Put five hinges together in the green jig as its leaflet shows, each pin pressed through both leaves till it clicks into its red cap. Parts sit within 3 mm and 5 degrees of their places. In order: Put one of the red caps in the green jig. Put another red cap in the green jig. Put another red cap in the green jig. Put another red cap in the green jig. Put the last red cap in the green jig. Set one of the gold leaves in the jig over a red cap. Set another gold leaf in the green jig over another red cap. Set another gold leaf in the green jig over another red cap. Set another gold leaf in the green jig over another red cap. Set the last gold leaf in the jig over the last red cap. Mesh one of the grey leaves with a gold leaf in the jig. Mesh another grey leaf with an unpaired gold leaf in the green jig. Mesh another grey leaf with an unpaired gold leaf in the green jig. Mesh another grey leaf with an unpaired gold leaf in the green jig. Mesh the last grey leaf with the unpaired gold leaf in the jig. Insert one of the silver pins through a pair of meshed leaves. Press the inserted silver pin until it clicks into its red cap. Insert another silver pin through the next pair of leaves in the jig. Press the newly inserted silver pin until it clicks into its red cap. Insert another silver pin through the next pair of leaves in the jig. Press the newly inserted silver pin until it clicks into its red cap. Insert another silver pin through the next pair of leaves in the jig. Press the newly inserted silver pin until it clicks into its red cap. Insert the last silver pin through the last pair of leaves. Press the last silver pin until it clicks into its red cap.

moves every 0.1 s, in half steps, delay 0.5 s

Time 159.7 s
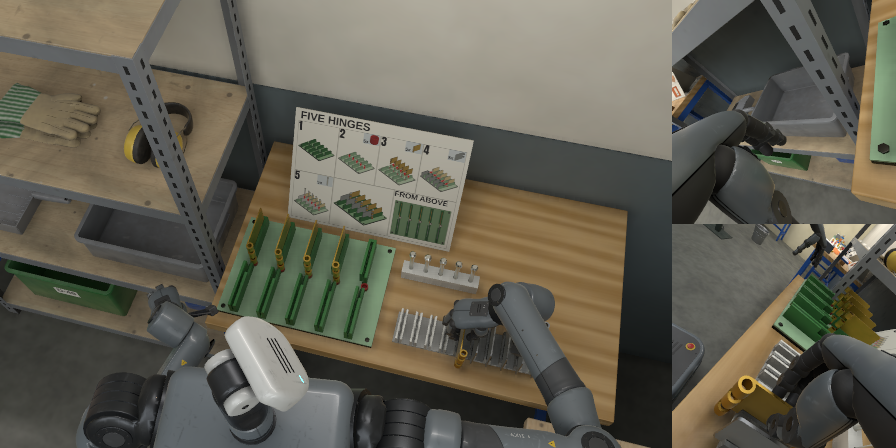C560 R560867388499600500404499527014t517532623i525562625m506562625r487540567e590785304 L399872405499600499546500411096t517513622i529394623m506393625r482393621e377836301

Rt500505500i500498500m500499500
Rt501504499i500497499m500497499
Rt502514494i499492497m500493496r500500498
Rt503524489i499486494m500487493r500500497
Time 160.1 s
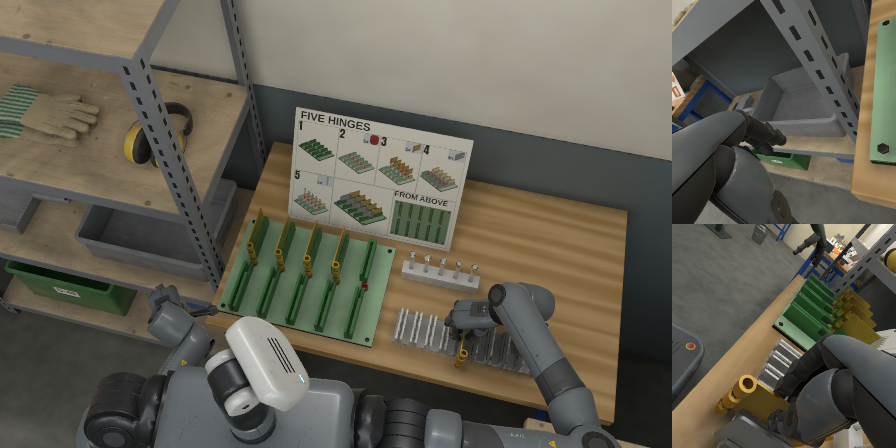C560 R560867388499600500404499527005t517536624i524557625m506557625r487540567e590785304 L399872405499600499546500411096t517513622i529394623m506393625r482393621e377836301

R500498500t504526487i499485493m500486492
R500488500t504526488i499484493m500486492r500500497
R500476500r500500497
R492462503
